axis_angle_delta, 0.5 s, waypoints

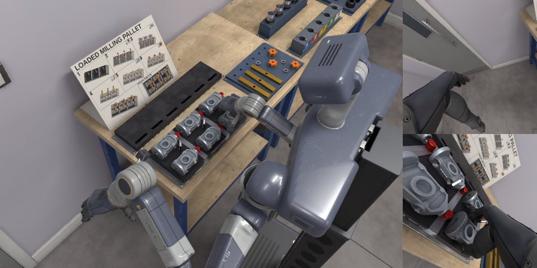R 394 -208 50, -3 -34 -94, 99 -11 0, 52, tips 14 13 124, 23 81 126, 6 81 125, -10 43 56, -22 41 51. L 403 439 271, -13 7 -99, -93 -35 10, 96, tips 15 12 123, 21 -106 124, 4 -106 125, -13 -107 122, -28 -104 102. Base. Camera -4 662 1215, 31 -50 -81, -83 -56 3

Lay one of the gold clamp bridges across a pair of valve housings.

right position: 0.0 0.0 2.1; rotation: 0.56 0.72 0.42 0.1; gripper: 6.7; thumb: 0.1 -0.8 0.0; index: 0.0 0.6 0.0; middle: 0.0 0.6 0.0; ring: 0.0 -0.1 0.5; little: 0.1 -0.2 0.5
left position: 0.0 0.0 0.0
base: 0.0 0.0 0.0
